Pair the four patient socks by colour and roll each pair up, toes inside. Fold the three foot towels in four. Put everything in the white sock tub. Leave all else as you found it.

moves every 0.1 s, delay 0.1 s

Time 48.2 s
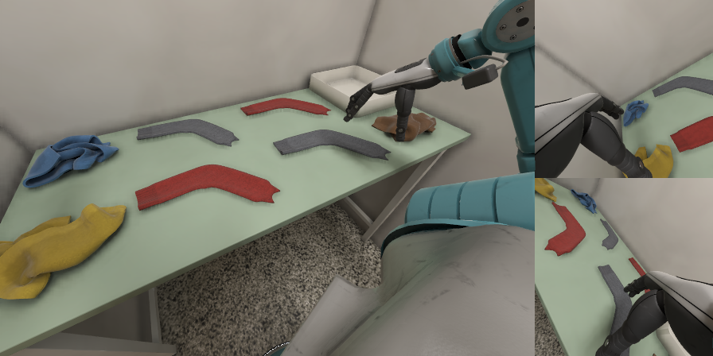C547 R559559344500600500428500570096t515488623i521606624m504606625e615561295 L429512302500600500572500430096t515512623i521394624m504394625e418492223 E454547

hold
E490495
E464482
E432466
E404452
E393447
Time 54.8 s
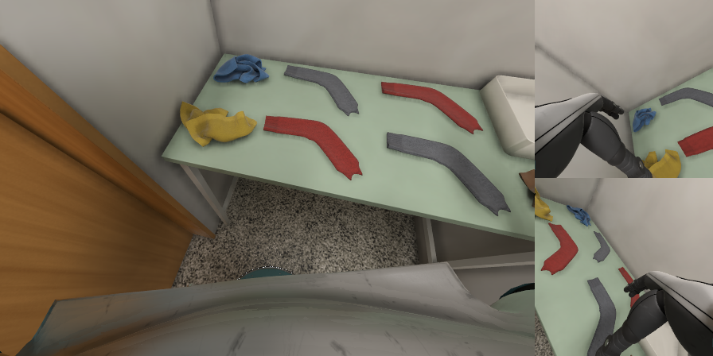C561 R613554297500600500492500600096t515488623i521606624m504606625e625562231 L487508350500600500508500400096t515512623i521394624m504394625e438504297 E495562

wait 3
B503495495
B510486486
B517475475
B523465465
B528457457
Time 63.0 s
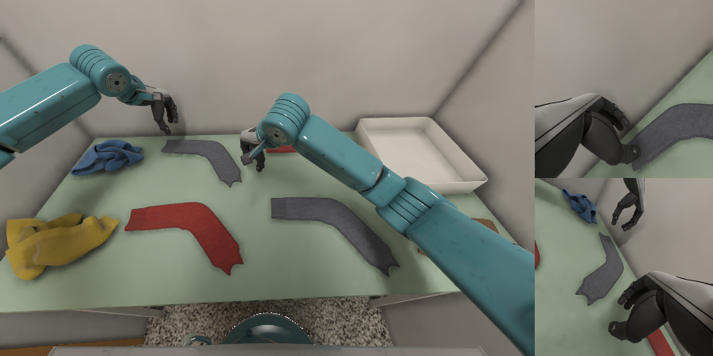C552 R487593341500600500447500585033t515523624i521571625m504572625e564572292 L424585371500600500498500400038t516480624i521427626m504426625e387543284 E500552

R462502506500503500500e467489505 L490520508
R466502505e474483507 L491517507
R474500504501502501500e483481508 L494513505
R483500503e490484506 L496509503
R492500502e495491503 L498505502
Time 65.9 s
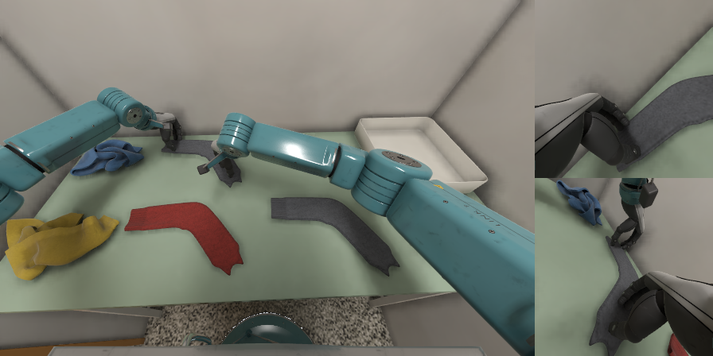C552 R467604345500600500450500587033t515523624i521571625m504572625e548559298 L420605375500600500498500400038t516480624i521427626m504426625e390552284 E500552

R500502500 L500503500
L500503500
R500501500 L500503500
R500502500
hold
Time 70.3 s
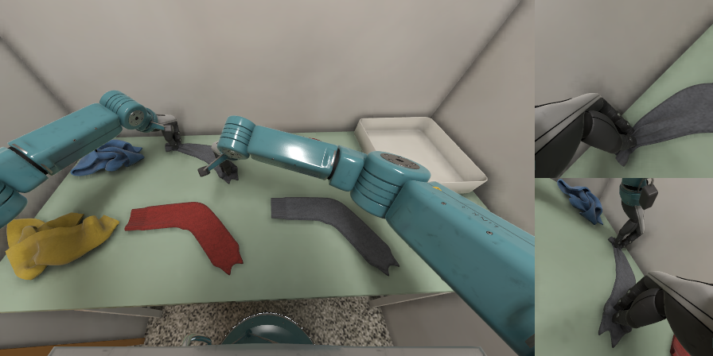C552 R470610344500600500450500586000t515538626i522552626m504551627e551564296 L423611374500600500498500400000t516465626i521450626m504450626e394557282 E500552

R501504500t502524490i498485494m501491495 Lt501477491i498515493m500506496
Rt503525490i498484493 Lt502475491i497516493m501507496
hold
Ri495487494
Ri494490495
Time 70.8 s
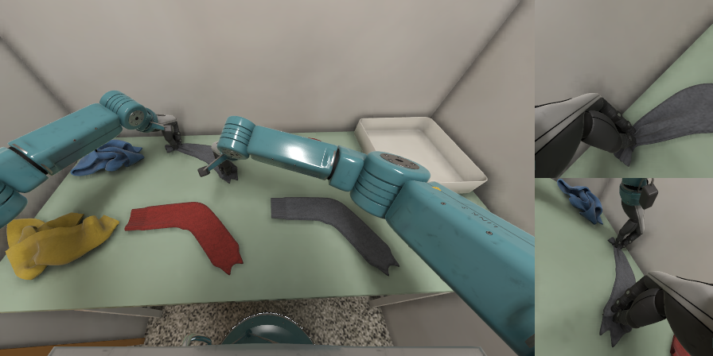C552 R470610343500600500450500586000t515540625i526547625m504551626e551564296 L423611374500600500498500400000t516463625i524452625m505451625e394557282 E500552

L500504500
Ri495488495
hold
hold
hold
hold
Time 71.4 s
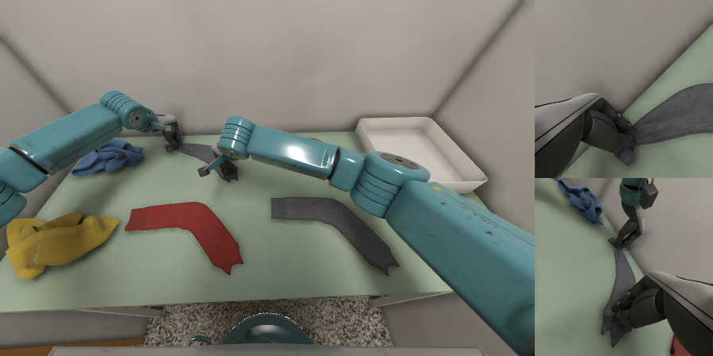C552 R470610344500600501450500586000t514540625i524548625m504550626e551564296 L423611374500600500498500400000t516463625i525452625m505451625e394557282 E500552

L499503500
hold
hold
hold
L500504500
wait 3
R501499500 L500499500
R501494500e503492503 L500494500
R501487500e504484506 L500486500
R502482499499500501500e504484506 L500480499m499507497
R503479498 L501477498
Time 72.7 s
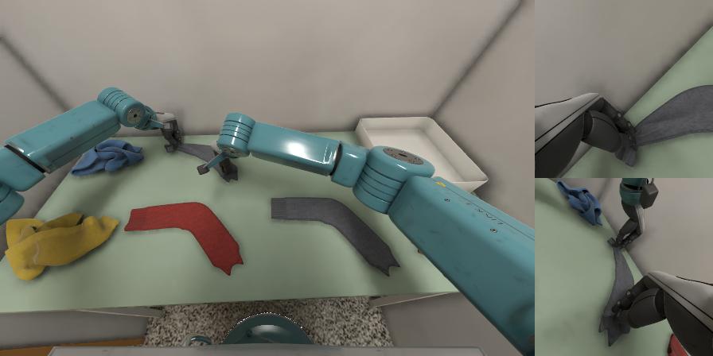C552 R467603344500600500450500587000t514540625i524548625m504550626e549557299 L420604375500600500498500400000t516463625i525452625m505451625e390551284 E500552

R504478498 L503477496
R507478496 L507478494t502476491
R510479493 L510478493
R514481490 L513479491
R516481488 L516482489
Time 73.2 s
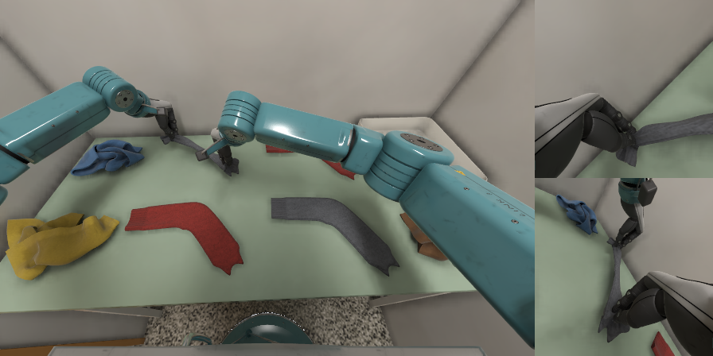C552 R470592343499600500450500587000t514540625i524548625m504550626e553552301 L423592373500600500498500400000t516462625i525452625m503453625e388547283 E500552

R517483488 L518484488
R517486488 L518486488
R515490490 L515490491
R511494492 L511494494
R506497496 L506498497
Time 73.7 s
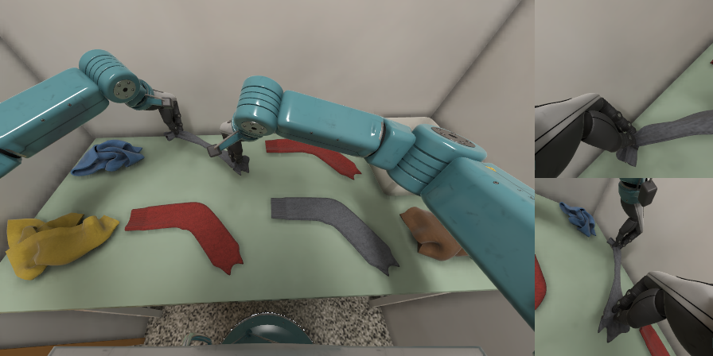C553 R482588335499600500450500586000t514540625i524548625m504550626e565554300 L434588365500600500498500400000t516462625i525452625m503453625e391550282 E500552

L502500498499500500500
hold
hold
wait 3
L500499500
R499495500e497499498 L500494500e501499499
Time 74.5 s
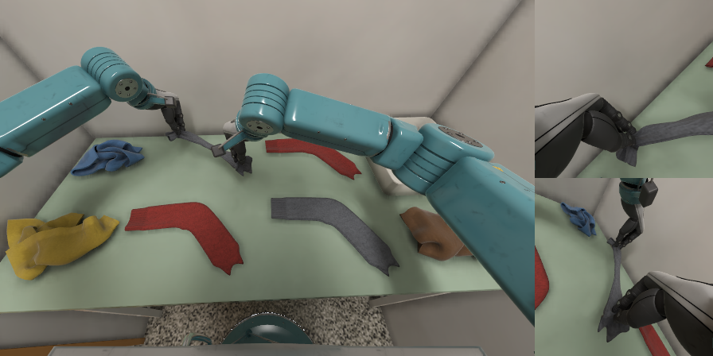C552 R480583335499600499450500587000t514540625i524548625m504550626e564549301 L433583366500600499498499400000t516462625i525452625m503453625e388545284 E500552

R499487499e495498494 L500486500501500500500e505498498
R500479499501500500500e494494490 L500479499e507494496
R501474499e493490489 L500474499e509490497
R500472500e492487490 L500472500e510487498
R500476500e493486491 L500476500e509486498
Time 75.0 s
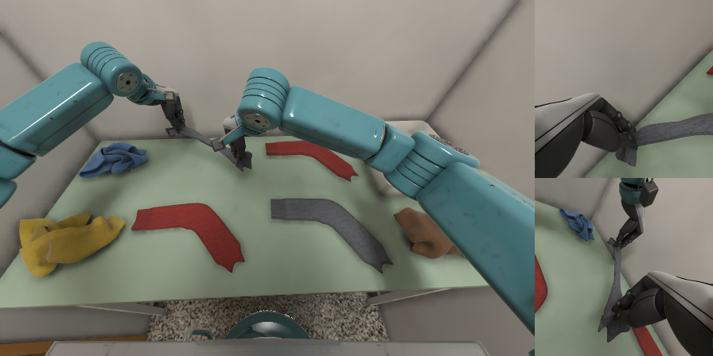C553 R484586337499600500450500586000t514540625i524548625m504550626e566559300 L437586368500600500498500400000t516462625i525452625m503453625e395554285 E500552

R500480500e495485491 L499480500e508485497
R500480500e495484491 L500480500e508485497
R500479500e495483491 L500479501e508484497
R500479500e494484491 L501479500e508484497
R500479500e494484491 L500479500e508484497
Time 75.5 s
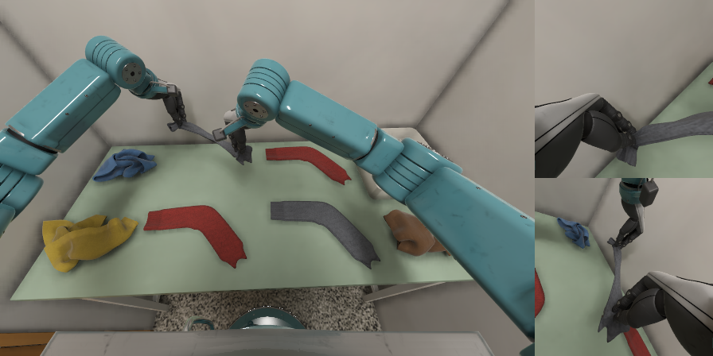C552 R481585343500600500450500587000t514540625i524548625m504550626e559561300 L433585373500600500498500400000t515462625i525452625m503453625e396557289 E500552

R500480500e493485491 L500480500e509485498
R500483501e493487490 L499483501e510487498
R500489501e493491490 L500490501e510491497
R500496500499500500500e494499493 Le508498498
Re496503497
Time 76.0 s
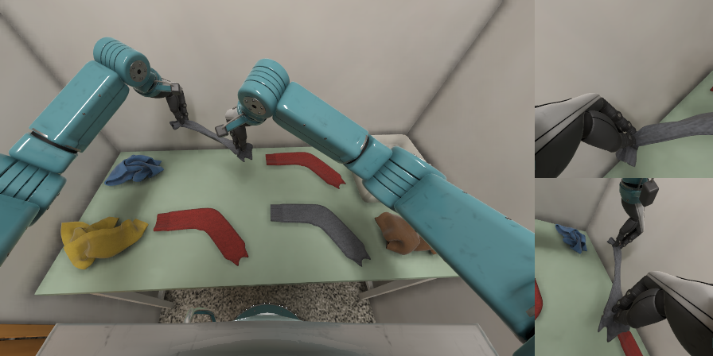C552 R481583349499600500450500586000t514540625i524548625m504550626e556562302 L433583379500600500499500400000t515462625i525452625m503453625e401557293 E500552

hold
R500499501 L500499501500500500500
hold
hold
L500499500
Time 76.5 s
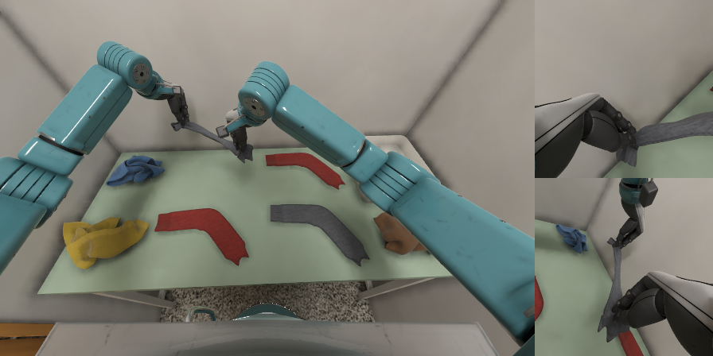C552 R480591349499600499450501587000t514540625i524548625m504550626e555570301 L433591379500600500498500400000t515462625i525452625m503453625e401565293 E500552

hold
R503501499 L503500499
R508502497 L508502497
R515505494 L515505494
R521507492 L521507492
R527509490 L526509490
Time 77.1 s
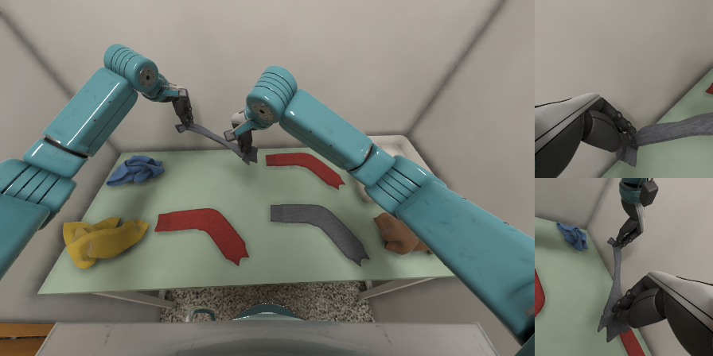C552 R484592348499600499450500587000t514540625i524548625m504550626e558572300 L437592378500600500498500400000t515462625i525452625m503453625e402566293 E500552

R530510489 L530511488
R532511489 L532511488500499500500
R532511489500499499500 L532511488
R532511489 L532511488
R532511489 L532511488
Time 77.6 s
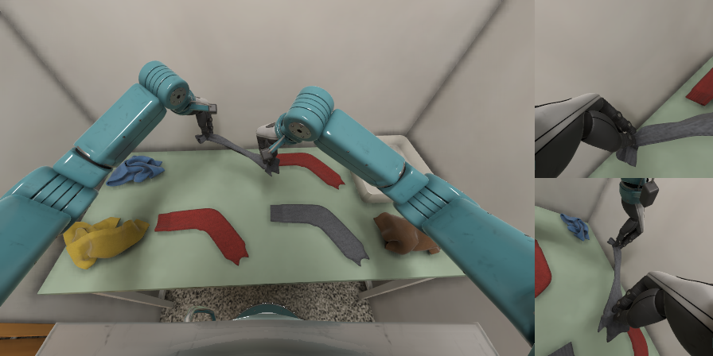C552 R500598342500600500449500586000t514540625i524548625m504550626e573578295 L453598372500600500499500400000t515462625i525452625m503453625e407571293 E500552

R532511488 L532511488
R532511488 L532511488
R532511489 L531511487
R532511489500499500500 L532511487
R532511489 L532511488499499500500
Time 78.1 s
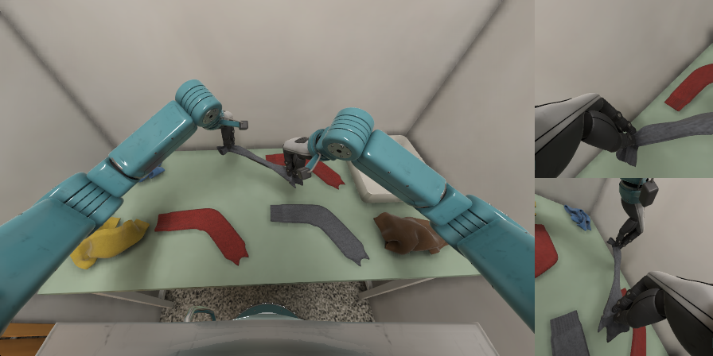C552 R517604336500600500449500586000t514540625i524548625m504550626e589582286 L470604365500600500499500400000t515462625i525452625m503453625e416576294 E500552

R532511488e532497478 L532511488e519505503
R532511488 L532512488e518504502
R532511489 L531511488
R532511489 L531511488
R533512489 L532511488
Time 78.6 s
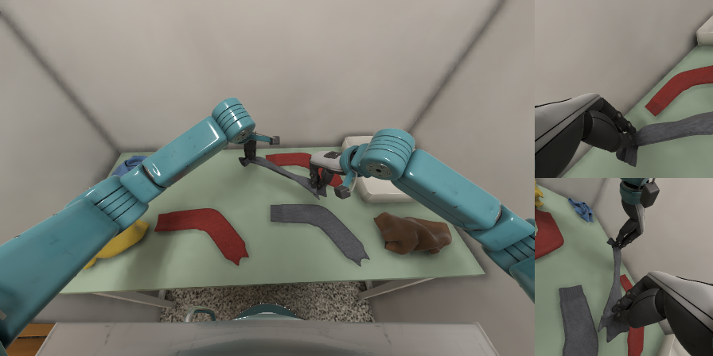C552 R534609330500600500448500586000t514540625i524548625m504550626e606581274 L487610359500600499500499400000t515462625i525452625m503453625e426579295 E500552

R532511489 L532511488
R532511489500499500500 L532511488501499500500
R532511488 L532511488
R532511488 L532511488
R532511489 L531511488e524501498
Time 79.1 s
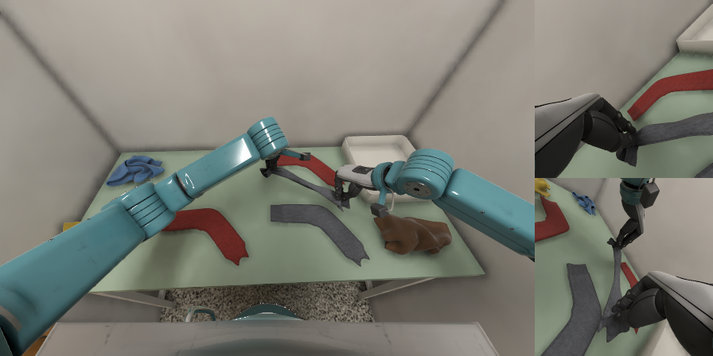C552 R551615324500600500448500585000t514540625i524548625m504550626e619574259 L503615352500600500501500400000t515462625i525452625m503453625e439582294 E500552

R532511489 L531511488e521495501
R531510489 L530510488e519490504
R529509490 L528509489e519489504
R524508492 L523508491e516491503
R517506494 L516506494e512494502
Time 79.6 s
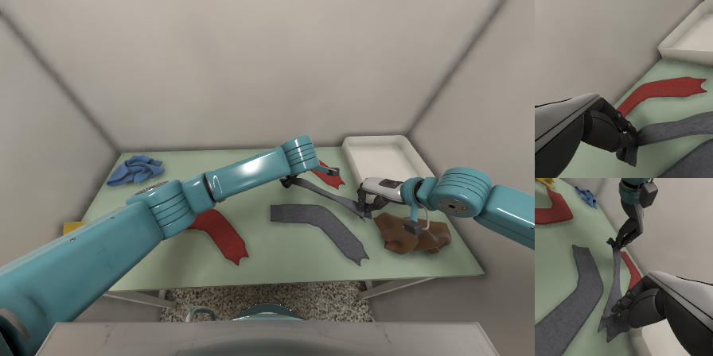C552 R567621318500600500448500585000t514540625i524548625m504550626e629562247 L519621346500600500501500400000t515462625i525452625m503453625e450580295 E500552

R509503496500499500500 L509503497e507496501
R504501499 Le503498501
hold
hold
hold
L500500500
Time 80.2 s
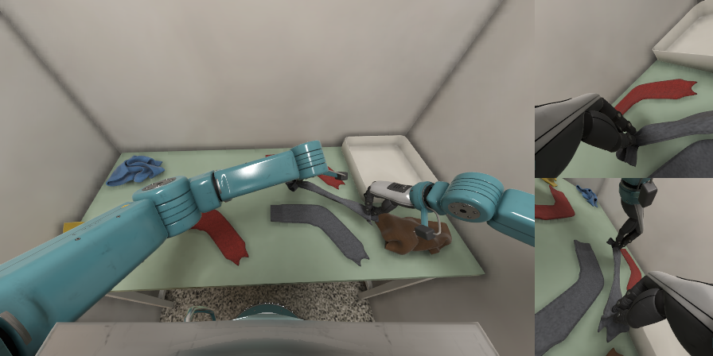C552 R571622317500600500447500585000t514540625i524548625m504550626e631557244 L522622345500600500501500400000t515462625i525452625m503453625e453578295 E500552

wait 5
L500500500500499500500
hold
hold
R498502498 L499501498
R497504496 L498503496e495499502
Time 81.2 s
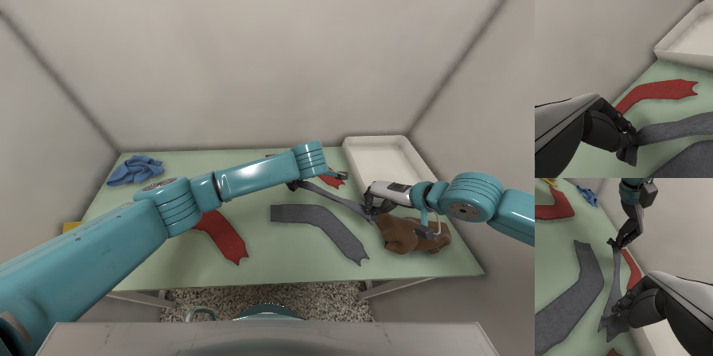C552 R571622317500600500447500585000t514540625i524548625m504550626e631557244 L522622345500600500502500400000t515462625i525452625m503453625e454578295 E500552

R496506493 L496505494e492498503
R495507491 L495507492e491499503
R494509490 L494509490e490499503
R493511489 L493510490e489498503
R493511489 L493511490e490497503
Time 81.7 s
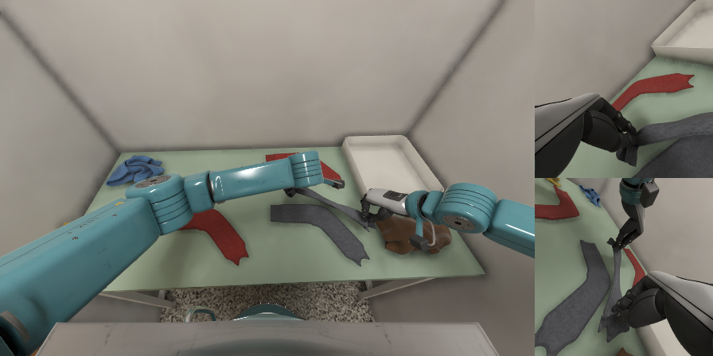C552 R568626313500600500447500585000t514540625i524548625m504550626e631558243 L520626341500600500502500400000t515462625i525452625m503453625e450578296 E500552

R493511489 L494511489e491500501
R494512489 L494511489
R494512490 L494512490
R494511490 L494511491
R494510491 L495511491
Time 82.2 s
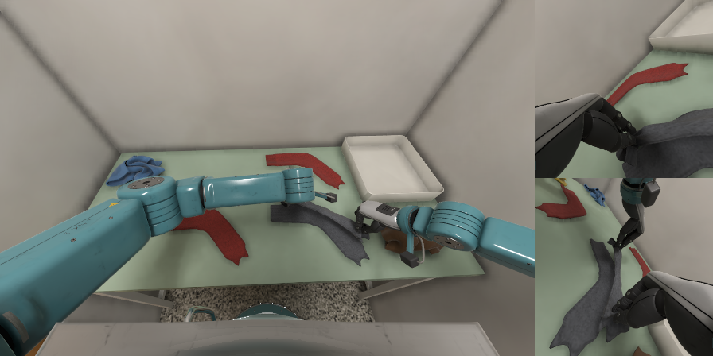C552 R565632307500600500447500585000t514540625i524548625m504550626e630561241 L517632336500600500502500400000t515462625i525452625m503453625e445579296 E500552

R496508493 L497508493
R498506496 L497506496
hold
hold
R500500500
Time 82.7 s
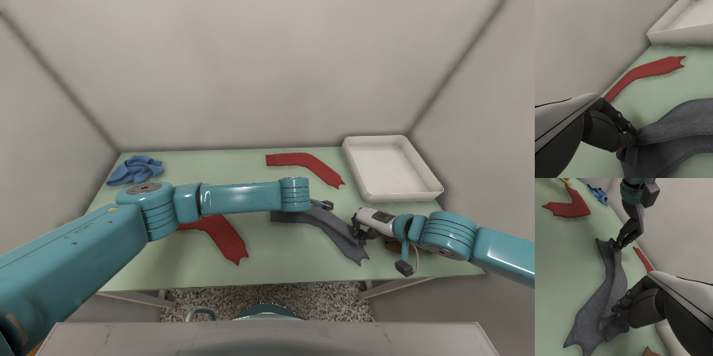C552 R563635305500600500447500585000t514540625i524548625m504550626e629564240 L515635333500600500502500400000t515462625i525452625m503453625e443581295 E500552

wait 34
R499502499 L499502499
R499503497 L499503497
R498505495 L497505495
R496507493 L496507493
R495509492 L495509492
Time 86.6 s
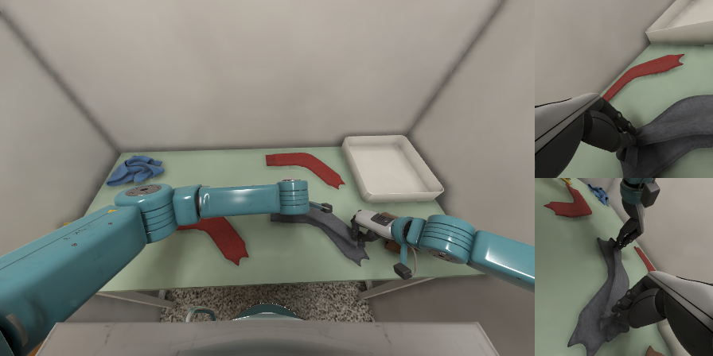C552 R562637303500600500447500585000t514540625i524548625m504550626e629564240 L514636332500600500502500400000t515462625i525452625m503453625e443582294 E500552

R495509491 L495509492
R496508491 L495509492
R496507492 L496508493
R497506495 L497506495
R498505497 L498504496
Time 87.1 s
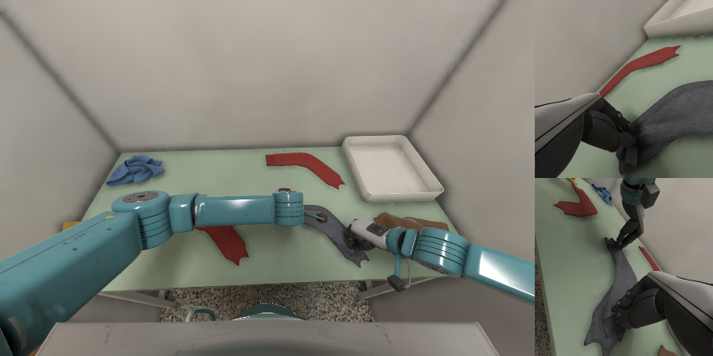C552 R560641299500600500447500585000t514540625i524548625m504550626e628567238 L512641328500600500502500400000t515462625i525452625m503453625e440585292 E500552

R499503498
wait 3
L500500500
Rt503522492i496490496m500492496 Lt502478492i495512495m501504498
Rt502510496i497499499m500502498 Lt501491496i496502499m501494500
Rt501492499i499514501m500513499 Lt500508499i498486501m500482501
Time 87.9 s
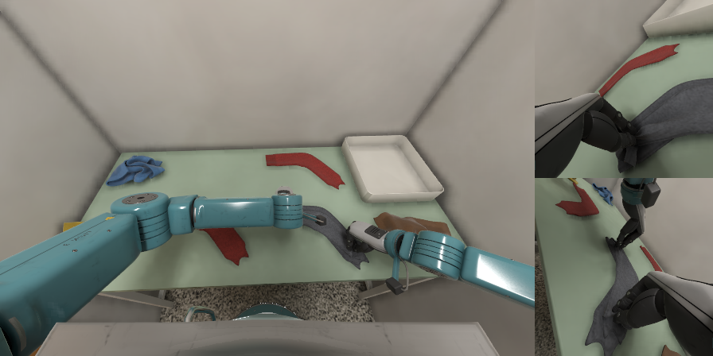C552 R560642299500600500447500585000t513540625i522548625m504550626e628568237 L512642327500600500502500400000t516463625i525452625m503453625e440586292 E500552

Rt502483499i500520500m501518499 Lt500517499i498477501m501478501
Rt503481500i499523499m500517500 Lt501519500i499475500m501484500
Rt501488500i499514499 Lt500512500i498484499m500489500
Rt500496500i499505500m500504500 Lt500504500i499495499m500495500
hold
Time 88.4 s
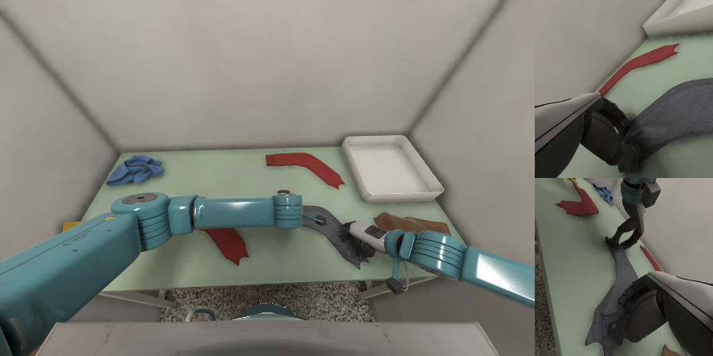C552 R560642299500600500447500585034t515522624i521572625m504571625e628568237 L512642327500600500502500400038t515480624i521426625m504428625e440586292 E500552

hold
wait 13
R500493500 L500494500500500499500
R500486501 L499487500e497493505
R500478502 L498478501
R500473503 L498474502
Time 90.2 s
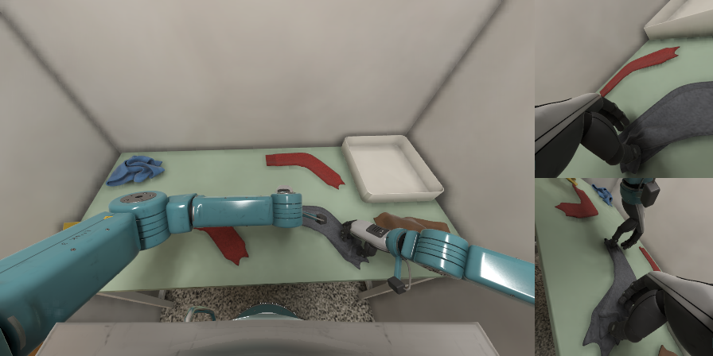C552 R560639299500600500447500585034t515522624i521571625m504571625e628566238 L512639327501600500502500400038t515480625i521427625m504427625e439584293 E500552

R501475504 L497476504
R501481507 L497481505
R502485511 L496484508
R503486516500499499500 L495486510
R504487521500498499500 L495488513500499500500
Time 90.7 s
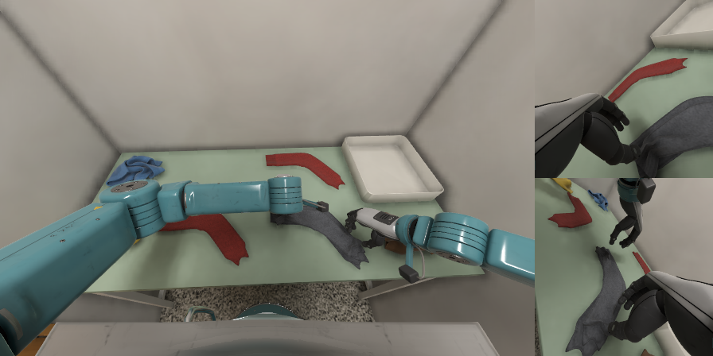C552 R560628302500600500447500585034t515522624i521571625m504571625e630561240 L510628329501600500502500400038t515480625i521427625m504427625e437580296 E500552

R504489525500498500500 L494489516
R504490530500498501500 L494490518e496489507
R505491534500498500500 L493490520
R505492538500498500500 L493491523500499500500
R506493542500497500500 L492493526
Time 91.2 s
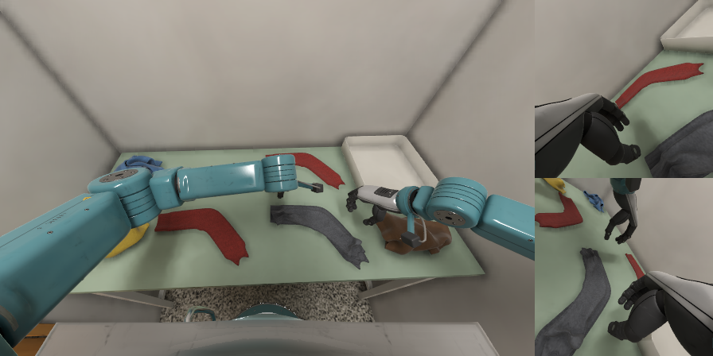C552 R562622316500600500444500583034t515522624i521571625m504571625e628564246 L507622338501600500503500400038t515480625i521427625m504427625e435575299 E500552

R506494546500497500500 L491495528500499500500
R507495549500497500500 L491496529
R507497549501497500500 L491496529500499500500
R506498546501497500500 L492497527
R505499536 L493499522
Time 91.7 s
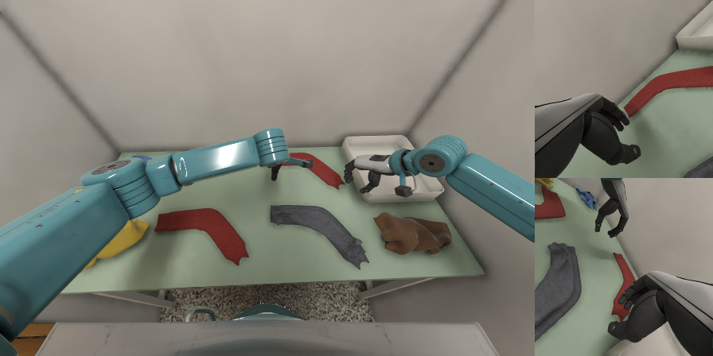C552 R566619340500600499439500580034t515522624i521571625m504571625e620572261 L502619352501600499505499400038t515480625i521427625m504427625e435571300 E500552

R504499526501498499500 L495499516501499500500
R502500514 L498499508
R501500505500500500500 L500500502
hold
hold
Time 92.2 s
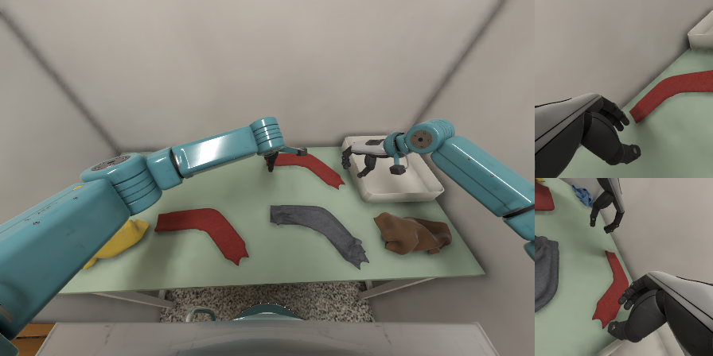C552 R567618352500600500437501578034t515522624i521571625m504571625e614574270 L500618359501600500506500400038t515480625i521427625m504427625e435570301 E500552

hold
L500500500
hold
R500499500e503500501 L500499500e498499503
Re504502501 Le497502505
Re504505502 Le497506505
Re503507502 Le498507505
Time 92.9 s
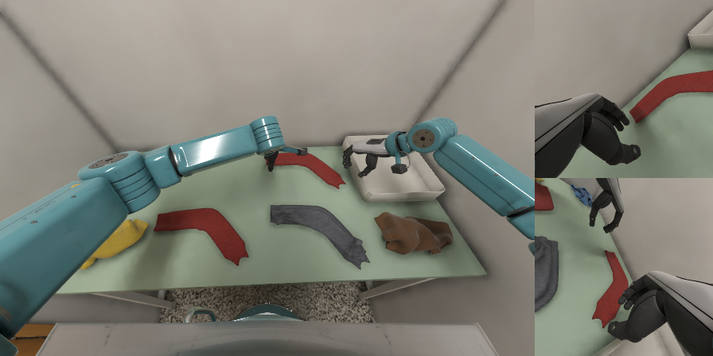C552 R568611352500600500437501578034t515522624i521571625m504571625e616567270 L501612359501600500506500400038t515480625i521427625m504427625e436563302 E500552

Re504509502 Le498508506
Re504510502 L500499500e498510507
R500499500e505511503 Le497511507
Re505512504 L500499500e498512508
Re505513505 Le498513509
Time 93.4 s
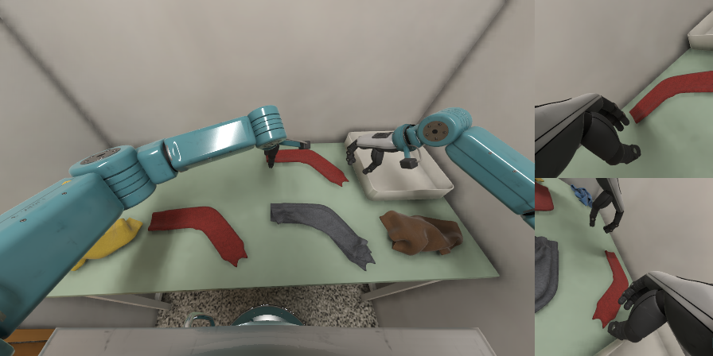C552 R570608349500600500437500578034t515522624i521571625m504571625e619569269 L503609357501600500506500400038t515480625i521427625m504427625e436565303 E500552

Re505514505 Le498514509
Re504514506 Le499514509
Re504514506 Le499513509
Re504514506 Le500513510
Re504514507 Le500514510
